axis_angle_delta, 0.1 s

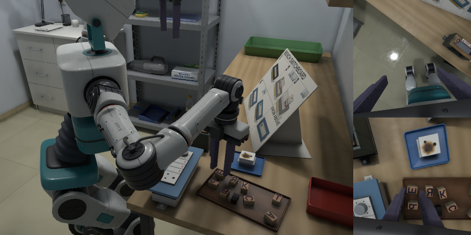R 332 -447 47, 0 0 -100, 43 -90 0, 36. L 367 69 340, 0 0 -100, 0 -100 0, 128. Base. Camera -47 -1021 595, 33 81 -49, 93 -38 1

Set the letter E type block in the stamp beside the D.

right position: 0.0 0.0 -1.4; rotation: -0.31 -0.83 0.47 0.1
left position: 0.0 0.0 0.0
